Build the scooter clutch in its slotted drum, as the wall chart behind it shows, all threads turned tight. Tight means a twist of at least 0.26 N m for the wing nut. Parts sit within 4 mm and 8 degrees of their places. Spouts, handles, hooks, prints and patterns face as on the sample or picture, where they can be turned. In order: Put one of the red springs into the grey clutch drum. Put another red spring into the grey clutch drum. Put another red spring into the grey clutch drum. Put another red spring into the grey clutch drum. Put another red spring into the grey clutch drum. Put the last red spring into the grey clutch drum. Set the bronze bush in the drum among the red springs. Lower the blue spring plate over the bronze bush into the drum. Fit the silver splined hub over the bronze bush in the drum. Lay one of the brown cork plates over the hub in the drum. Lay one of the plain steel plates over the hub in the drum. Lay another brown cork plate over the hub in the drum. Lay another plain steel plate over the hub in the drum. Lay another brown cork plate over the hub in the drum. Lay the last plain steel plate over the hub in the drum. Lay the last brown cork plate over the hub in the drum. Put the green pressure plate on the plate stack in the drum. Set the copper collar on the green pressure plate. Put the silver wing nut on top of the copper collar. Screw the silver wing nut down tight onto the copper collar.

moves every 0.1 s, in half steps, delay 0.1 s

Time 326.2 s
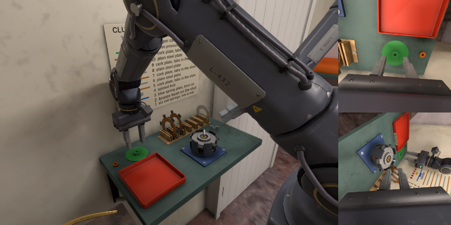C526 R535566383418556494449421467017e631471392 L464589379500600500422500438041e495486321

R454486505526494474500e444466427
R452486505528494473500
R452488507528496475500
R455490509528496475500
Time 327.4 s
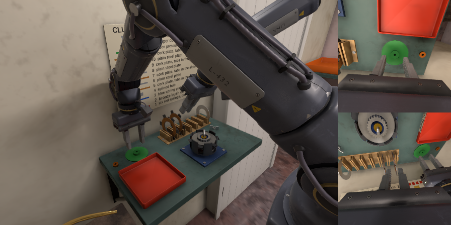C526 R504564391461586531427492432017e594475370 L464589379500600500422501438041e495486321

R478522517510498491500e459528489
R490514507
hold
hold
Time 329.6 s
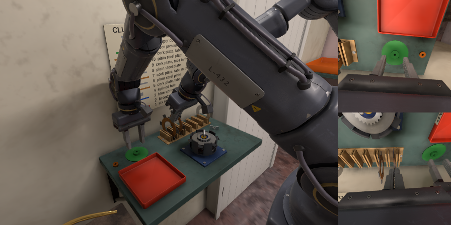C526 R497575396466586537427500432002e584484370 L464589379500600500422501438041e495486321

R504468499499500502500
R507448496495500505500
R513438494491500511500
R523448492482502518500e551464517
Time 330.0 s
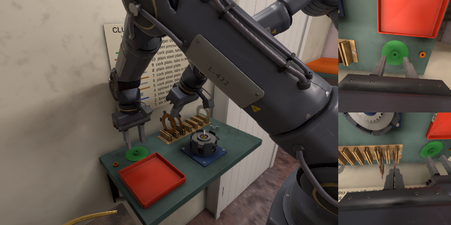C526 R498567396463586535427497432002e590479372 L464589379500600500422501438041e495486321

R530462487478504525500e560464520
R534470486475504528500e564468528
R535474486474502526500
R538476487474502526500
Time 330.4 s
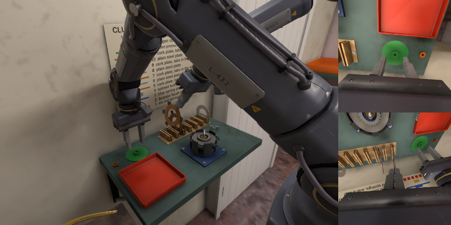C526 R503559393449583522428472436002e604472377 L464589379500600500422501438041e495486321

R540478487475502528500
R540478487475502528500
R538478487475504528500
R538482487475504528500e566506548
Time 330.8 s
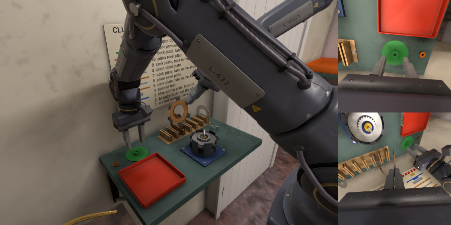C526 R510555391435575510434450443002e615469382 L464589379500600500422501438041e495486321

R538484487475502528500e563514553
R538490487475502528500
R535498486474502526500
R535506484474502526500e539530549
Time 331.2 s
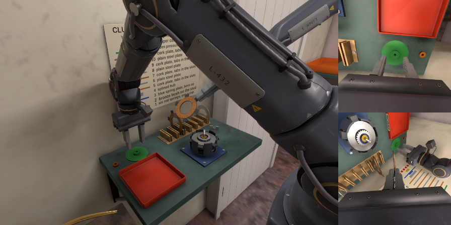C526 R519552388419559497447426458002e630471392 L464589379500600500422501438041e495486321

R534514486475502528500e529538552
R534522486475502528500
R532530482475502528500
R531536483473502529500
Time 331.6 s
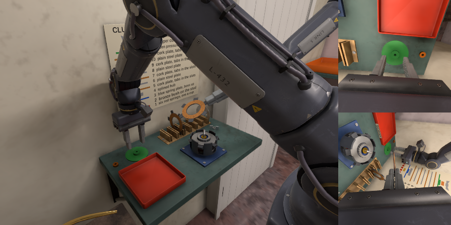C526 R526556385409540490464410475002e635479402 L464589379500600500422501438041e495486321

R529544484475502528500
R527552486476502526500e490600574
R525558487479502522500e491612569
R518558489486502516500
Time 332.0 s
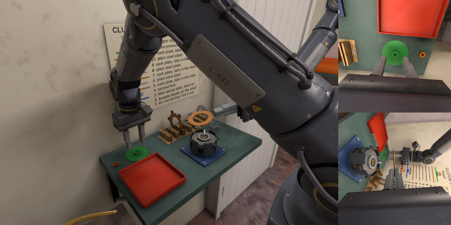C526 R532566382403519486482402492002e633499417 L464589379500600500422501438041e495486321

R512554492491502511500
R505536496
R503522497
R501508498
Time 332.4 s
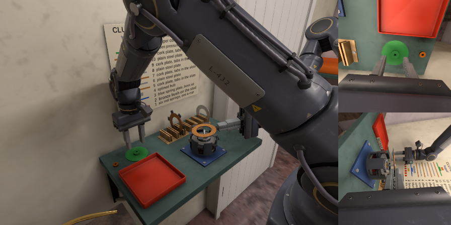C526 R534576381402511486489401498002e631511422 L464589379500600500422500438041e495486321

hold
hold
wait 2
R502500499
R502504501
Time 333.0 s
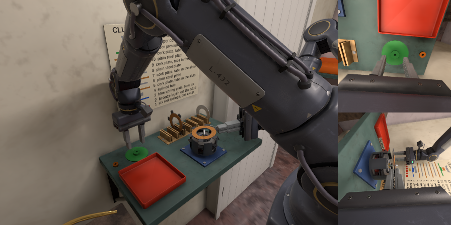C526 R534577381402512486488401498002e631511422 L464589379500600500422500438041e495486321

R502510501
R502512499
R501512498
R501510498
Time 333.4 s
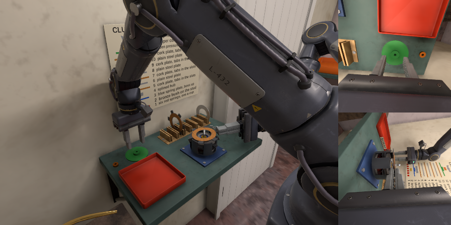C526 R534579381402512486488401498002e630513423 L464589379500600500422500438041e495486321

R502506499
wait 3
R501498498500500500510
R501498498500500500506
hold
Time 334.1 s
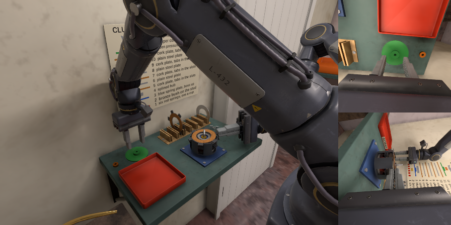C526 R534581381402512486488401498002e630515423 L464589379500600500422500438041e495486321

hold
hold
hold
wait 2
R504500499
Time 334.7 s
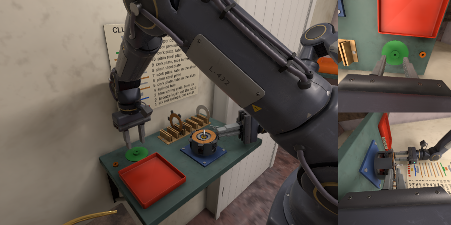C526 R534581381402512486488401498006e630515423 L464589379500600500422500438041e495486321

R506500500
R511500501
R515500502
R515498500
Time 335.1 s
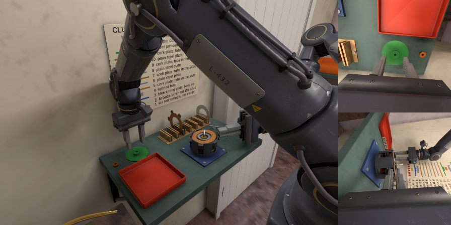C526 R535581381402512486488401498006e631515423 L464589379500600500422500438041e495486321

R508498500
hold
hold
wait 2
R508486500507500494510
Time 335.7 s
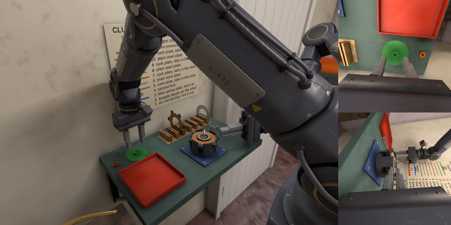C526 R536581381402512486488401498006e632514423 L464589379500600500422500438041e495486321

R513472501513500486500
R515460500519500478500
R514454504523500473500e518384441
R510456512525498470500e523386429
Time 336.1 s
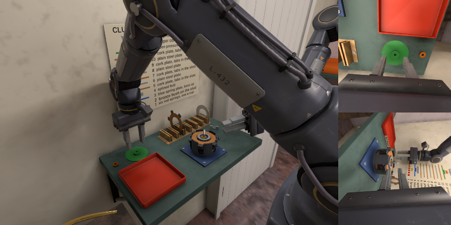C526 R538575382404525488476404488016e633501418 L464589379500600500422500438041e495486321

R508464521525498470500e523400427
R503472532525498472500
R499476540525498472500
R499480546525500470500
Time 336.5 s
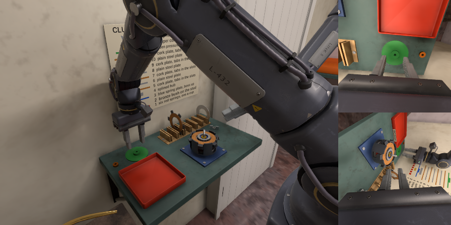C526 R539567388413550494454417469016e638477400 L464589379500600500422500438041e495486321

R499480548525500470500
R499484548525500472500
R499488548525500472500
R497494547525498470500
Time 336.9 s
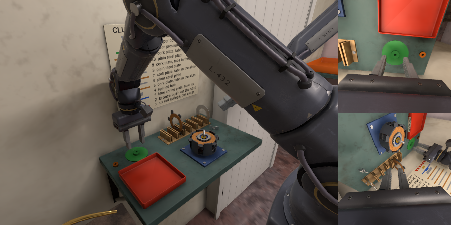C526 R539564398424565503440433456016e639471393 L464589379500600500422500438041e495486321

R497498549525498470500
R499502546525500470500
R499506546525500470500e454492476
R497510547527498471500
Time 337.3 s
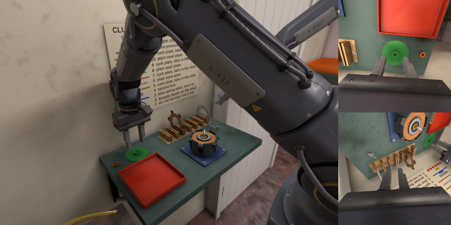C526 R538564409443580517427460445016e632468388 L464589379500600500422500438041e495486321

R497514549527498471500
R500514550527500470500
R499516548525500470500
R494524545522500475500
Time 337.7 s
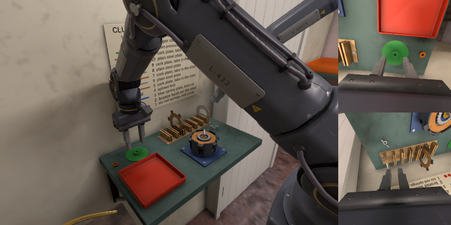C526 R537568420461586533422488439016e621470386 L464589379500600500422500438041e495486321

R491532540518500482500
R493526527510500491500
R497514511
R501504504500500500500
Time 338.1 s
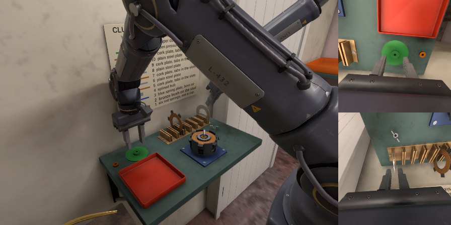C526 R535573426469586540421500438016e613473386 L464589379500600500422501438041e495486321

R502502499
hold
hold
R499508502
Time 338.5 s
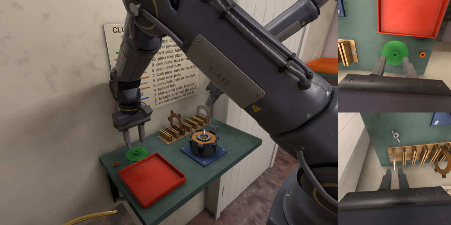C526 R535574426469587539421500438016e612473387 L464589379500600500422501438041e495486321

R496518507
R493524512
R493524512
R496518507
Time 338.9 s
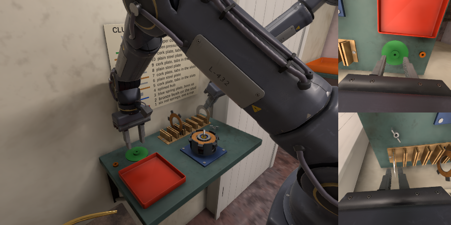C526 R534578428469587539421500438016e609476389 L464589379500600500422501438041e495486321

R497514505
R499506504
hold
hold
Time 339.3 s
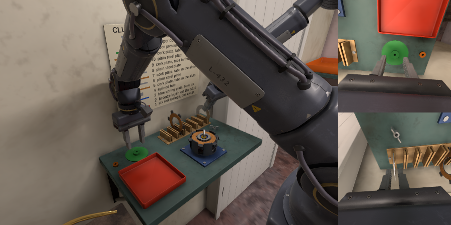C526 R533580429469586539421500438016e608478390 L464589379500600500422501438041e495486321

R501500498500500500484
Re495500495
R502498499
hold
hold
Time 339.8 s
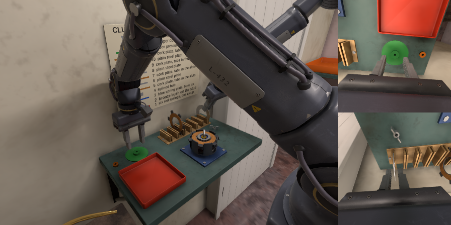C526 R533580429469587539421500438016e607477389 L464589379500600500422501438041e495486321

hold
hold
hold
R504496499
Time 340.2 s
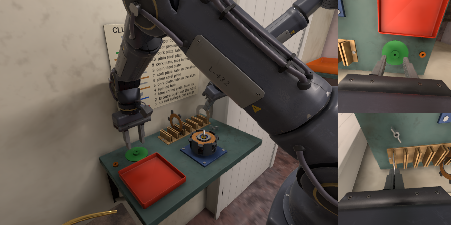C526 R533580429469587539421500438001e607477389 L464589379500600500422501438041e495486321

R504484499
R503470497
R507448496497500505500
R512436490492500509500
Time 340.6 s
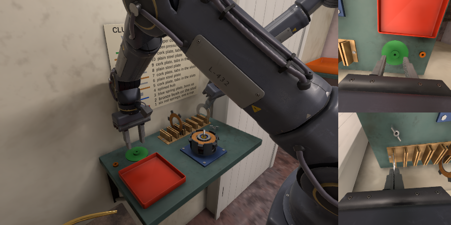C526 R533576429469587539421500438001e611475389 L464589379500600500422501438041e495486321

R517440481484502517500
R520454469477502523500
R514464463477502527500
R504468457475502528500
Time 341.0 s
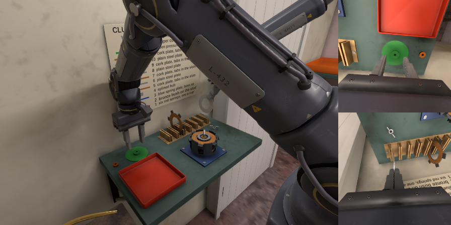C526 R536565424458586529422482440001e626471391 L464589379500600500422501438041e495486321

R497472453475502528500
R495474454477502527500
R495474454477502527500
R498474455477502527500
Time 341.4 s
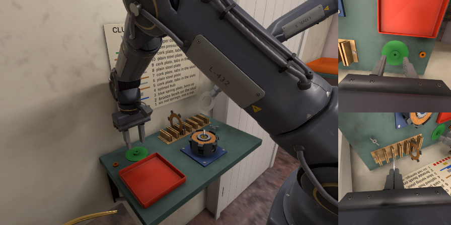C526 R535560416443580516427459446001e634471392 L464589379500600500422501438041e495486321

R497474453475502528500
R495476452475500528500e544528537
R495482452477500527500e539534541
R495490454476502526500
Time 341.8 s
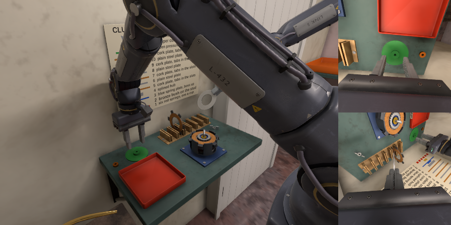C526 R534554405426567503439433458001e646476399 L464589379500600500422501438041e495486321

R495500452475502528500
R495510452475502528500
R495520452475502528500
R493528452477502527500e478544540
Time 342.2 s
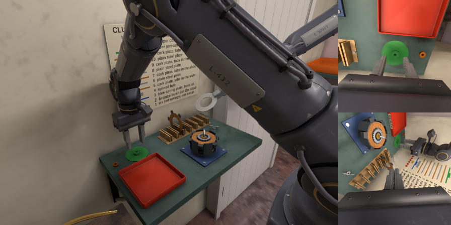C526 R532555395414550493453416473001e647483406 L464589379500600500422500438041e495486321

R494536450477500527500e467554545
R494540450477500527500e463570552
R494548458478502525500e462588557
R495556462481502520500e461602553
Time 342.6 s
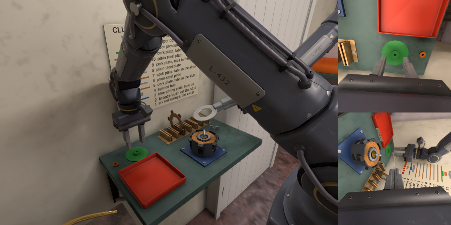C526 R531562386406533488469406487001e642492413 L464589379500600500422500438041e495486321

R497554474487500514500e470592542
R499550484494500508500e479574529
R500536494e488548516
R501520498
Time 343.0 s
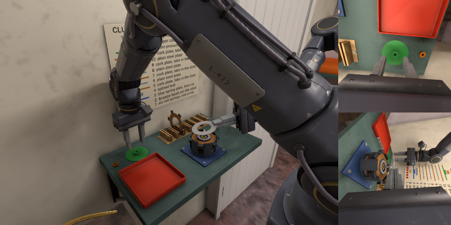C526 R530575380403520486480402497001e634513423 L464589379500600500422500438041e495486321

R502506499500500500500
hold
hold
hold
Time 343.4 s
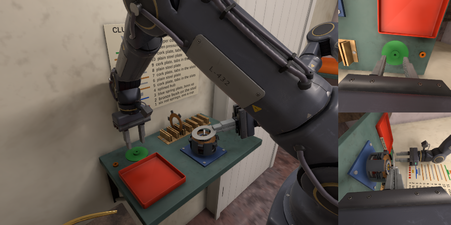C526 R530577380403520486480402497001e634514423 L464589379500600500422500438041e495486321

R502500499
R502504501
R502508501
R502508499
R502510499
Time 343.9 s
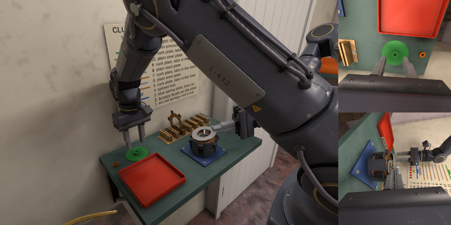C526 R530578380403520486480402497001e634515424 L464589379500600500422500438041e495486321

R500508500
R500504500
hold
hold
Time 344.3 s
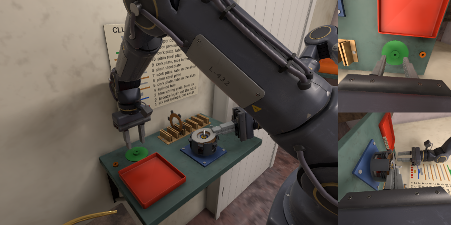C526 R529580381403520486480402497001e634516424 L464589379500600500422500438041e495486321

R504498499
R504500499500500500510
R504500499500500500507
R502498499
R504496499502500491500
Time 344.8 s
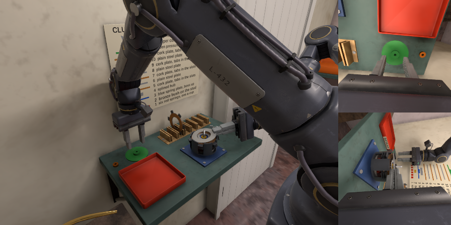C526 R530580381403520486480402497003e634516424 L464589379500600500422500438041e495486321

R506496498503500482500
R508498500504500476500
R508496500504500476500
R511496501502500485500
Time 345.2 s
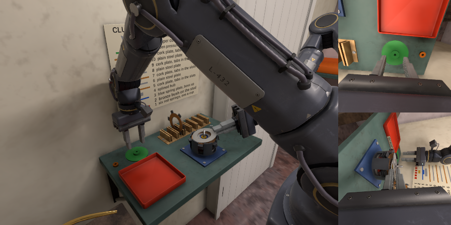C526 R531579381407535486465406495005e632503419 L464589379500600500422500438041e495486321

R513498501
R515498502e516502504
R513496501e516504504
R508496500e509502502
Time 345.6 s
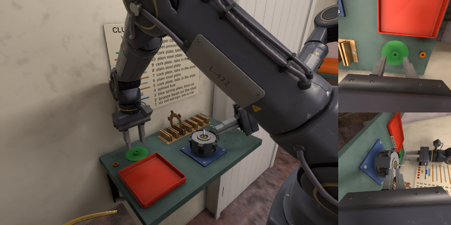C526 R533579381408537486463407495005e634501418 L464589379500600500422500438041e495486321

Re502502501
hold
hold
hold
hold
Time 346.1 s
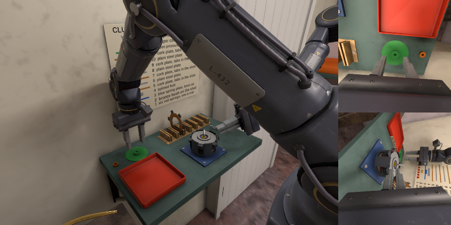C526 R534579381408537486463407495005e634501418 L464589379500600500422500438041e495486321

R515496500502500499512
R526488503505500495500
R526470503515498485500
R519452501523496479500
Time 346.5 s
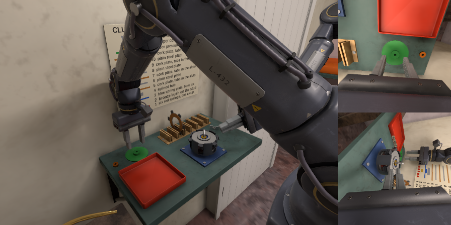C526 R537576382410543488458410490006e637493414 L464589379500600500422500438041e495486321

R507448502526496474500e497380401
R498452507527496471500e488394393
R483454513528496473500e480418400
R470458519528496473500e473440412
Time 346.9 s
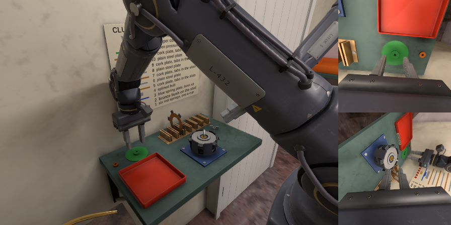C526 R537566383421561495443423472017e635471393 L464589379500600500422500438041e495486321

R462464521528496473500
R460466520528496473500e466476447
R460470522528496473500e460488463
R459478524528496473500
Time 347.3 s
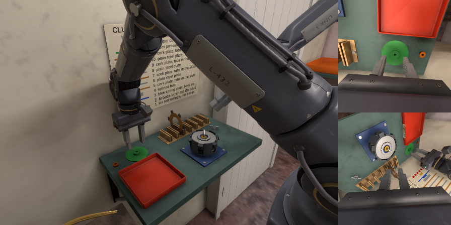C526 R528558388435575507430443456017e627465381 L464589379500600500422500438041e495486321

R458488522528496473500
R458498522528496473500
R458508522528496473500
R457516523528496473500
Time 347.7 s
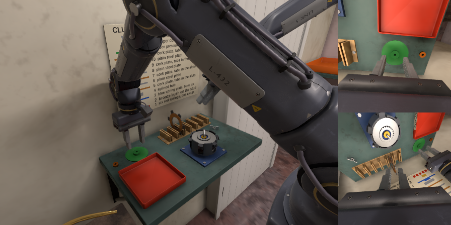C526 R518558393451584521423469445017e614467377 L464589379500600500422500438041e495486321

R457520523528496473500
R457524523528496475500
R461532524523498479500e423540476
R467536524517498485500
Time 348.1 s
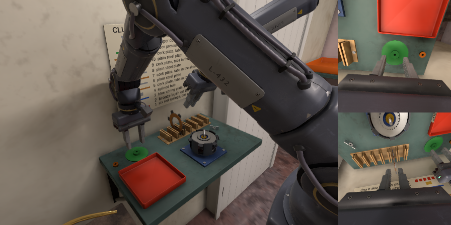C526 R510563398465587535421492439017e601472374 L464589379500600500422501438041e495486321

R480528516510498491500
R492516509
R501506504
hold
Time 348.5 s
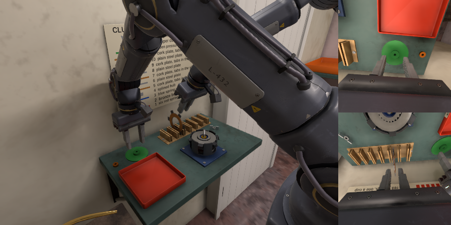C526 R506568401470587540421501438017e592478372 L464589379500600500422501438041e495486321

hold
hold
R499508502
R496518507
R493524512499500502500
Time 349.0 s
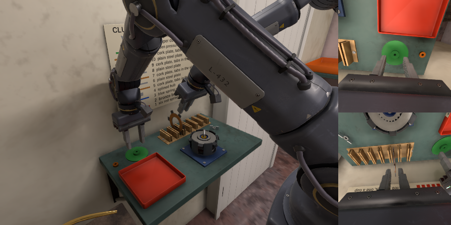C526 R505569402470587540421501438017e590480373 L464589379500600500422501438041e495486321

R493522512
R496518509
R497512505
R499504502
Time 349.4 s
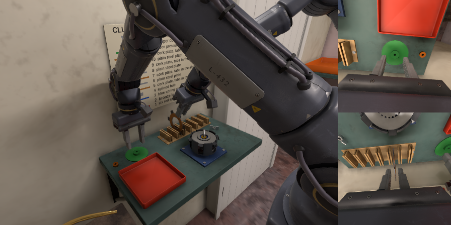C526 R504574404469587539421500438017e589482374 L464589379500600500422501438041e495486321

hold
hold
R504500499500500500483
hold
hold
